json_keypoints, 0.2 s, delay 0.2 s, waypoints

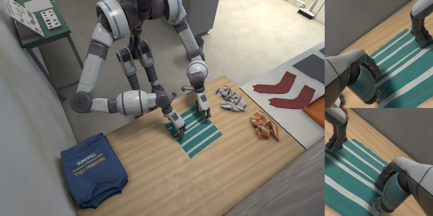R 646 -130 836, 2 0 -100, 99 11 2, 40, tips 21 28 153, 30 88 155, 5 88 155. L 641 70 836, 2 0 -100, -100 6 -2, 41, tips 21 -27 154, 30 -88 154, 6 -88 155. Base. Camera 1095 -546 1971, -46 31 -83, 57 82 0
{"right": {"points": [644.2, -130.0, 955.7, 616.3, -133.4, 835.2, 675.9, -126.5, 836.2], "thumb": [21.0, 28.1, 152.9], "index": [30.0, 88.4, 154.9], "middle": [5.4, 88.5, 154.6]}, "left": {"points": [638.6, 70.0, 956.4, 610.4, 71.8, 835.9, 670.9, 68.0, 837.0], "thumb": [20.9, -27.1, 153.5], "index": [29.7, -88.4, 154.4], "middle": [5.7, -87.9, 154.6]}, "base": [0.0, 0.0, 0.000]}

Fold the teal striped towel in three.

{"right": {"points": [644.0, -130.1, 947.5, 616.1, -133.4, 827.0, 675.7, -126.5, 828.0], "thumb": [20.6, 28.3, 153.6], "index": [30.0, 88.7, 155.4], "middle": [5.5, 87.8, 154.1]}, "left": {"points": [637.9, 70.0, 948.5, 610.2, 71.8, 827.9, 670.7, 68.0, 829.2], "thumb": [21.0, -27.1, 153.2], "index": [29.7, -88.5, 154.4], "middle": [5.7, -87.4, 154.7]}, "base": [-0.1, 0.0, 0.001]}
